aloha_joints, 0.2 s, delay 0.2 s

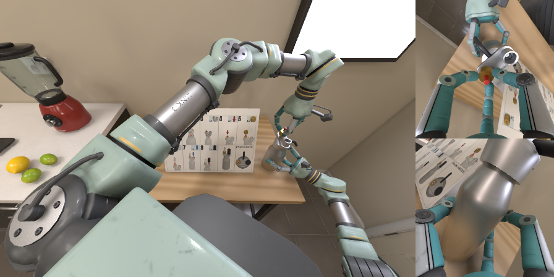R joints 37 16 -32 56 -77 74 154, 595 -11 895, 21 98 1, 98 -21 -2, 63, tips 0 -62 146, 16 22 143, -18 23 143. L joints 106 0 -113 53 -94 99 -150, 603 1 1038, 0 1 -100, -98 -22 0, 25, tips 0 24 147, 14 -13 144, -18 0 143. Torso joints 389. Base. Head 33 47. Camera 91 42 1424, 57 37 -73, 54 -84 0
[1.846, -0.004, -1.974, 0.922, -1.641, 1.731, -2.615, 0.18, 0.000, 0.024, 0.147, 0.014, -0.013, 0.144, -0.018, 0.000, 0.143, 0.650, 0.276, -0.554, 0.981, -1.336, 1.289, 2.684, 0.44, 0.000, -0.062, 0.146, 0.016, 0.022, 0.143, -0.018, 0.023, 0.143, 0.389, 0.000, 0.000, 0.000, 0.571, 0.820]

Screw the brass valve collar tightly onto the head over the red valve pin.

[1.829, -0.007, -1.964, 0.920, -1.657, 1.732, -1.749, 0.20, 0.000, 0.024, 0.146, 0.015, -0.014, 0.145, -0.021, -0.002, 0.145, 0.647, 0.278, -0.557, 0.980, -1.340, 1.290, 2.671, 0.33, 0.000, -0.034, 0.145, 0.018, 0.004, 0.141, -0.021, 0.005, 0.141, 0.389, 0.000, 0.000, 0.000, 0.570, 0.821]
